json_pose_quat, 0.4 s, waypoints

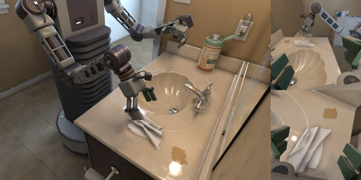R 712 -269 984, 56 5 -83, 9 -100 0, 112. L 583 190 1095, 0 -98 -21, -96 -6 28, 112. Camera 923 -693 1454, -41 66 -62, 83 56 5
{"right": {"position": [0.712, -0.269, 0.984], "rotation": [0.013, -0.955, -0.043, -0.294], "gripper": 0.112}, "left": {"position": [0.583, 0.190, 1.095], "rotation": [0.504, 0.626, -0.463, 0.375], "gripper": 0.112}}

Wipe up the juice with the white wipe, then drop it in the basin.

{"right": {"position": [0.711, -0.261, 0.896], "rotation": [0.014, -0.954, -0.048, -0.294], "gripper": 0.070}, "left": {"rotation": [0.503, 0.626, -0.463, 0.375]}}
